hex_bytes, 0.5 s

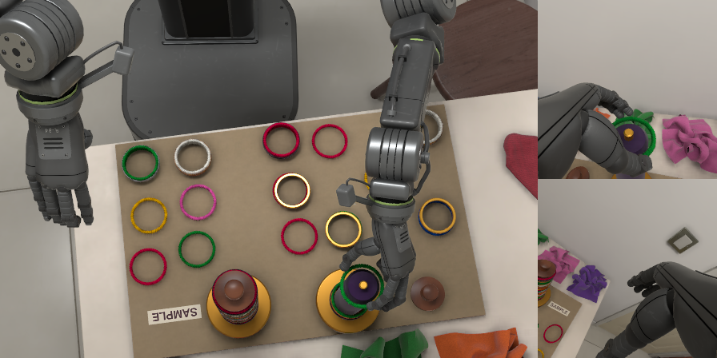R -206 901 236, 0 100 0, 2 0 -100, 81, tips 13 -10 103, 18 89 104, 3 90 105, -11 90 102, -24 88 86. L 139 1137 141, -47 78 -41, -60 6 80, 56, tips 13 -6 104, 20 -71 105, 5 -77 105, -8 -35 49, -18 -34 45. Camera 1370, 1 97 25, 100 -1 0

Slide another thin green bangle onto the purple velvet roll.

8008008008008008000008008008008008008008008008008008008008008008005E582DA988008008007CB800800800800800800800800800800800800800800800
